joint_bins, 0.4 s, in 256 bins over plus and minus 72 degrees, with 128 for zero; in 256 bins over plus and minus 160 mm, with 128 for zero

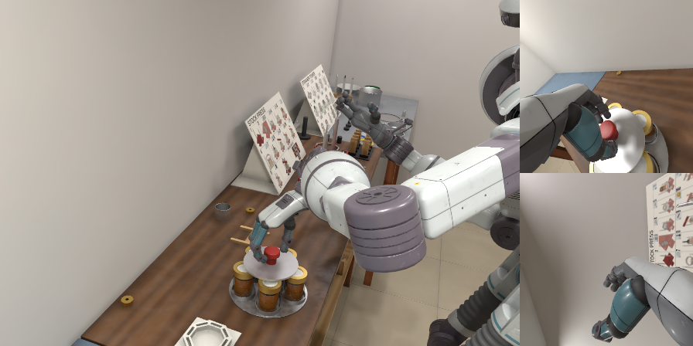R joints 0 5 21 128 129 -34 22, 496 -283 389, 24 66 71, 94 -35 1, 80, tips 21 7 153, 33 108 155, 9 108 155. L joints 91 57 -97 125 41 -100 123, 582 281 135, 0 1 -100, -61 -80 0, 51, tips 21 -22 154, 34 -94 155, 9 -94 154. Torso joints 524. Base. Camera 307 1305 862, 27 -86 -43, -94 -33 7

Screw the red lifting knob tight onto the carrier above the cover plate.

128 128 128 128 128 128 128 172 128 128 128 128 128 128 128 128 128 128 128 128 128 128 129 128 63 128 120 128 128 135 128 128 135 128 128 128 128 128
